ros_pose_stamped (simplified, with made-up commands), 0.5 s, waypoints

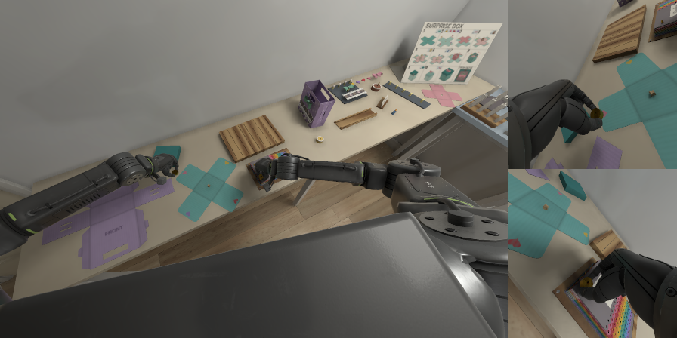R 430 -111 850, 0 -1 -100, 88 48 0, 10, tips 16 23 105, 13 54 106, 6 38 53, -9 36 47, -18 35 43. L 485 219 907, -1 0 -100, -91 43 1, 7, tips 11 -26 104, 13 -54 105, 5 -38 53, -9 -36 47, -18 -35 43. Base. Head -12 60. Camera 118 -13 1472, 49 -10 -87, -20 -98 0
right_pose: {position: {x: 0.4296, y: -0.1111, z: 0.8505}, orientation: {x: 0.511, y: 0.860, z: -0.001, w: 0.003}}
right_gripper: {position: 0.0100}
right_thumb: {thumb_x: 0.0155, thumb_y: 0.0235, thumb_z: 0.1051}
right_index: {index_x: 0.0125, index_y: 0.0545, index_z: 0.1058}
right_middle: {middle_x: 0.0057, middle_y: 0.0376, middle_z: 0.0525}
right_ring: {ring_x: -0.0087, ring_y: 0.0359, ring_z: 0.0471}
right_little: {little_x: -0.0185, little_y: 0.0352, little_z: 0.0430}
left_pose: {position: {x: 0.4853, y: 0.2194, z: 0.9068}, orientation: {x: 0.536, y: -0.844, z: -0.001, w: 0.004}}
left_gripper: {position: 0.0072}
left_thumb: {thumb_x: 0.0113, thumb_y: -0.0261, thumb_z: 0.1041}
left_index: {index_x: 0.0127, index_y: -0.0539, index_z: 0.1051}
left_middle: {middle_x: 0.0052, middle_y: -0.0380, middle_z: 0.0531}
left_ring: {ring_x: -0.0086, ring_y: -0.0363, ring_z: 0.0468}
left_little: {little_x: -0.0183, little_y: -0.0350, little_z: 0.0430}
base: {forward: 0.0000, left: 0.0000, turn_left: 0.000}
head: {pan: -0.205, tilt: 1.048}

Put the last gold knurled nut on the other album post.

right_pose: {position: {x: 0.4309, y: -0.1150, z: 0.8697}, orientation: {x: 0.511, y: 0.860, z: -0.001, w: 0.003}}
right_gripper: {position: 0.0225}
right_thumb: {thumb_x: 0.0139, thumb_y: 0.0154, thumb_z: 0.1051}
right_index: {index_x: 0.0126, index_y: 0.0632, index_z: 0.1058}
right_middle: {middle_x: 0.0057, middle_y: 0.0374, middle_z: 0.0583}
right_ring: {ring_x: -0.0087, ring_y: 0.0344, ring_z: 0.0517}
right_little: {little_x: -0.0180, little_y: 0.0337, little_z: 0.0466}
left_pose: {position: {x: 0.4965, y: 0.0923, z: 0.9062}, orientation: {x: 0.536, y: -0.844, z: -0.002, w: 0.003}}
left_gripper: {position: 0.0000}
left_thumb: {thumb_x: 0.0127, thumb_y: -0.0389, thumb_z: 0.1003}
left_index: {index_x: 0.0151, index_y: -0.0405, index_z: 0.1004}
left_ring: {ring_x: -0.0079, ring_y: -0.0349, ring_z: 0.0478}
left_little: {little_x: -0.0179, little_y: -0.0350, little_z: 0.0432}
base: {forward: 0.0001, left: -0.0001, turn_left: 0.000}
head: {pan: -0.206, tilt: 1.047}
